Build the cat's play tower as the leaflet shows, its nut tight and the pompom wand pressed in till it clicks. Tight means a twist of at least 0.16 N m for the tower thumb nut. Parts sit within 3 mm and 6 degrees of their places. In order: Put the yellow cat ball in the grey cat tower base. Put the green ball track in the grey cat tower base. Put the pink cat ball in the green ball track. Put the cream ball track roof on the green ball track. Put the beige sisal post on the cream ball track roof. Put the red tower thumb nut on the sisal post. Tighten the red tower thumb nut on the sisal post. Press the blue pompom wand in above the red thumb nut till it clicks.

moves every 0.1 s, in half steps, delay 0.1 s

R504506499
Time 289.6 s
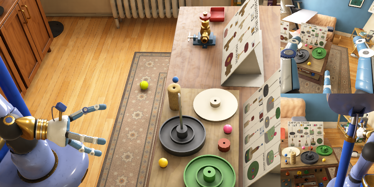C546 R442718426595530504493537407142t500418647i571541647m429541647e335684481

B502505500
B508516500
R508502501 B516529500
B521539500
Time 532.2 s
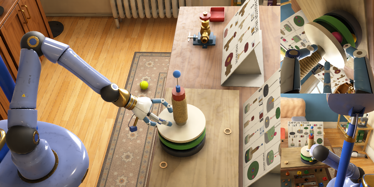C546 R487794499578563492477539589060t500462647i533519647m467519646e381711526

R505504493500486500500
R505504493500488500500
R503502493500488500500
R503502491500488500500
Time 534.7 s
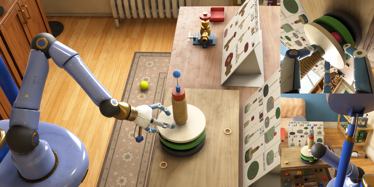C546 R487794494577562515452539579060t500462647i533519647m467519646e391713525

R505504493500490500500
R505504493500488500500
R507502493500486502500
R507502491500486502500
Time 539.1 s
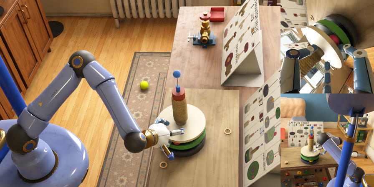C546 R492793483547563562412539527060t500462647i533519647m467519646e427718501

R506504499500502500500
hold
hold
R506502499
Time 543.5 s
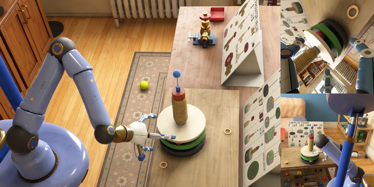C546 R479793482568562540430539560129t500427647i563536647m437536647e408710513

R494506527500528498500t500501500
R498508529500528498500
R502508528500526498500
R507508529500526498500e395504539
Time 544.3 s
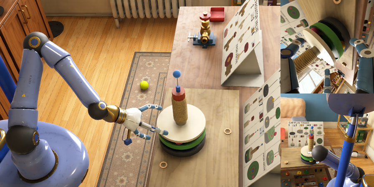C546 R478796494579560509460539583129t500427647i563536647m437536647e382713527

R520512523500526498500
R519510519498524498500
R517510516498518500500
R514510510500514500500
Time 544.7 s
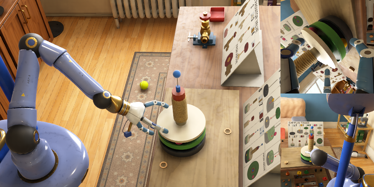C546 R481797498580560494477540589129t500427647i563536647m437536647e377715530

R513508506500512500500
hold
R504504501
hold
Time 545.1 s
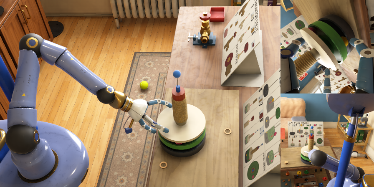C546 R483798500579560487484540590129t500427647i563536647m437536647e377716531

hold
hold
R508504499
R514504496
R515502496
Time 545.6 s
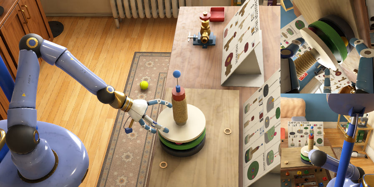C546 R483798500579560487484540590129t500427647i563536647m437536647e377716531

R514502496
R510502496
R510504498
hold
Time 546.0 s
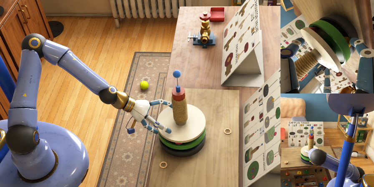C546 R485798499579560487484540590129t500427647i563536647m437536647e379716530

R506504499
R506502499
hold
hold
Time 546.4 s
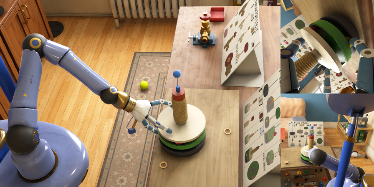C546 R486798499579560487484540590129t500427647i563536647m437536647e380716530

R504504499
R506504499
hold
hold
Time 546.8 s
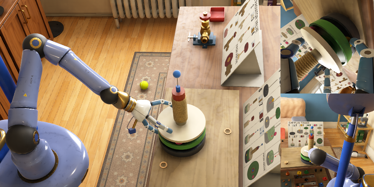C546 R486798499579560487484540590129t500427647i563536647m437536647e380716530

R506502499
hold
hold
R504504501
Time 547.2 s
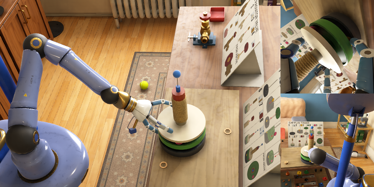C546 R487798499579560487484540590129t500427647i563536647m437536647e381716530

hold
hold
hold
hold
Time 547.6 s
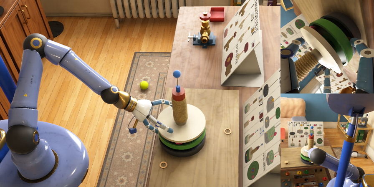C546 R487798499579560487484540590129t500427647i563536647m437536647e381716530

Re463486498
Re471472486
Re474464480
Re476464477
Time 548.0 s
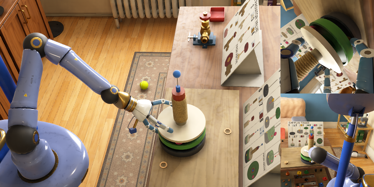C546 R487798499579560487484540590129t500427647i563536647m437536647e382713528

R504506497e476466479
Re477470481
Re477470481
Re478468479
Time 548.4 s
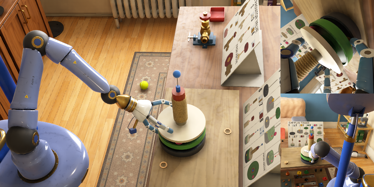C546 R487798499579560487485540590129t500427647i563536647m437536647e386707522

Re482468475
R504506499e485466472
R504506497e490466465
R504508497e495464458
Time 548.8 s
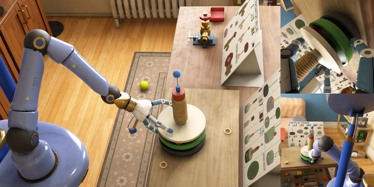C546 R487798499579560487485540590129t500427647i563536647m437536647e390701515

Re500462451
R502506498i502501499e498464452
R492504499e481470471
R482502503500500500500i503501499e462476488
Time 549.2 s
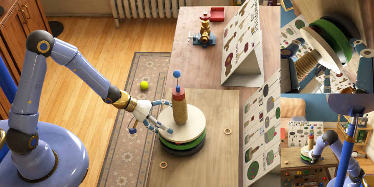C546 R487798499579560487485540590128t500427647i561536647m437536647e396696505

R471498509500502500500i503501499e447476498
R464494516500508502500i501500500
R458484531500516502500
R459474549503524504500e418480507
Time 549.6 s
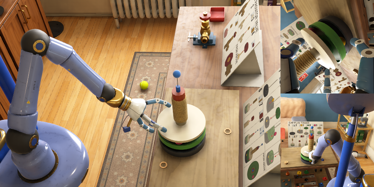C546 R480797501578560485487540591130t500427647i564537646m437536647e391693505

R470468564503530506500e446480490
R480472566503534508500e484482476
R487480561502530510500e532482456
R498480551501524508500e560484444
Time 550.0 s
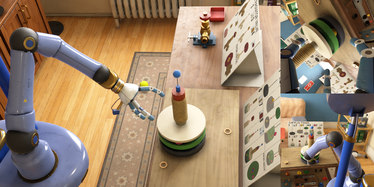C546 R472790513572563471504538592130t500427647i564536647m437536647e384692505

R504478540503520506500e559492450
R505480532503516504500e541498465
R505488517502510502500e516498483
R505498507
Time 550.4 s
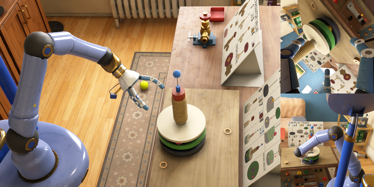C546 R471785521564566461517538591130t500427647i564536647m437536647e399692496

hold
hold
hold
hold
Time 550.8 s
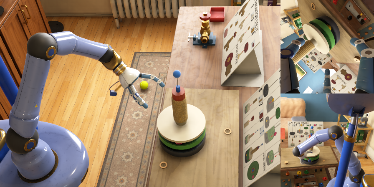C546 R471784522563567460518537591130t500427647i564536647m437536647e400692496

hold
hold
hold
hold
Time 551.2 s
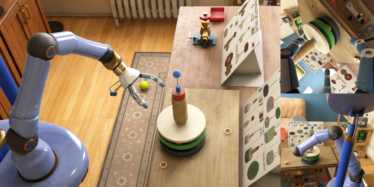C546 R471784522563567460518537591130t500427647i564536647m437536647e400692496

hold
hold
hold
hold
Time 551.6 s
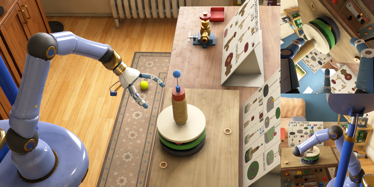C546 R472784522563567460518537591130t500427647i564536647m437536647e400692496

done
